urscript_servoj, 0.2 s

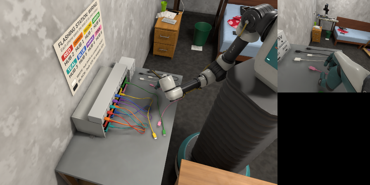R joints 1 10 88 -30 -109 153, 302 -430 836, 21 -38 -90, -87 -49 0, 11, tips 17 29 107, 17 65 108, 6 43 74, -10 40 66, -22 39 60. Torso joints 438. Base. Camera 811 270 1768, -31 -57 -76, -88 47 0
servoj([0.0088, 0.1684, 1.5370, -0.5205, -1.9102, 2.6673])
rq_move(227)
set_thumb([0.017, 0.029, 0.107])
set_index([0.017, 0.065, 0.108])
set_middle([0.006, 0.043, 0.074])
set_ring([-0.010, 0.040, 0.066])
set_little([-0.022, 0.039, 0.060])
set_torso([0.438])
set_base([0.000, 0.000, 0.0000])

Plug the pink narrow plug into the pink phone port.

servoj([-0.0042, 0.1654, 1.5411, -0.5247, -1.9078, 2.6837])
set_index([0.017, 0.065, 0.107])
set_little([-0.021, 0.039, 0.059])
